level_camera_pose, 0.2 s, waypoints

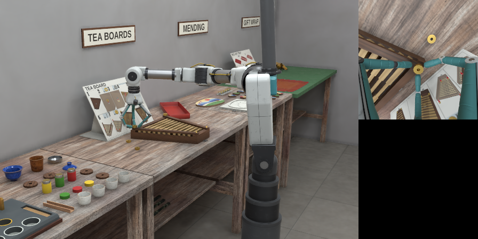R -226 648 2162, 0 100 0, -95 0 33, 33, tips 0 -23 167, 20 11 168, -20 11 168. Base. Camera 687, 0 26 97, 100 -1 0
R444662790500600500405500533033t500500500i500500500m500500500 B500500500

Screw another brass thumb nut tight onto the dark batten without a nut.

R444662791500600499409500541023t500505500i496497500m505498500
